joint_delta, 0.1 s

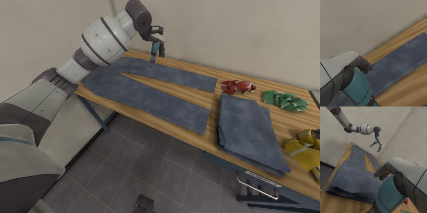R joints 75 91 -54 99 153 -62 -88, 590 -471 942, 14 40 -91, 28 86 42, 119, tips 21 -14 152, 30 130 154, 6 130 155. L joints 89 52 -39 105 53 -88 36, 799 321 1002, 0 0 -100, -100 0 0, 119, tips 22 14 152, 30 -130 154, 6 -130 154. Torso joints 373. Base. Head 25 50. Camera 225 33 1318, 58 27 -77, 42 -91 0

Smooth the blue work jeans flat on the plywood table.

R500500500500499500501500t500500500i500500500 L500500500500500501500500 B501534484
